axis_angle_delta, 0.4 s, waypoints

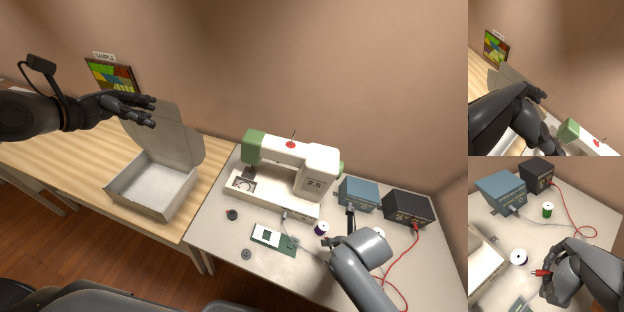R 393 -246 78, 27 48 -84, 6 -88 -48, 0, tips 16 33 107, 25 53 109, 6 45 63, -14 43 56. L 454 289 476, 40 -78 -48, -84 -52 15, 96, tips 17 13 122, 29 -106 123, 6 -107 125, -18 -107 121. Base. Camera 128 16 722, 67 14 -73, 21 -98 0

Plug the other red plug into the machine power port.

right position: -0.1 5.8 -0.5; rotation: 0.46 0.07 -0.88 25.3; thumb: 0.4 0.6 -0.3; index: 0.0 -0.6 -0.4; middle: 0.0 0.0 0.0; ring: 0.0 -0.1 0.1
left position: 0.0 0.0 0.0; rotation: -0.54 0.84 -0.02 0.2
base: 0.0 0.0 0.0
